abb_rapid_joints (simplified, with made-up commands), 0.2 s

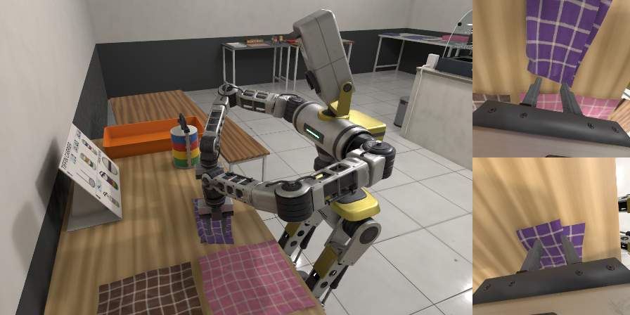R joints 100 46 -119 106 -90 67 -22, 425 -208 55, 1 0 -100, -99 17 -1, 38. L joints 85 15 -99 81 87 -79 -34, 469 25 54, 0 0 -100, -98 19 0, 38. Torso joints 395. Base. Camera 673 785 760, -30 -83 -48, -94 34 0
T_ROB_R: MoveAbsJ [99.6,46.0,-118.8,106.3,-90.0,67.0,-21.6], v10, fine, tool0;
T_ROB_R: g_MoveTo 38.1;
T_ROB_L: MoveAbsJ [85.1,14.5,-99.4,81.1,86.8,-78.9,-33.5], v10, fine, tool0;
T_ROB_L: g_MoveTo 37.6;
Set_torso [394.6];
Set_base [0.0,0.0,0.0];

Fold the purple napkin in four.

T_ROB_R: MoveAbsJ [99.6,47.9,-119.6,113.1,-93.3,66.7,-13.5], v150, fine, tool0;
T_ROB_L: MoveAbsJ [84.6,17.1,-100.0,86.2,85.5,-78.2,-33.2], v150, fine, tool0;
Set_base [0.1,0.0,0.0];
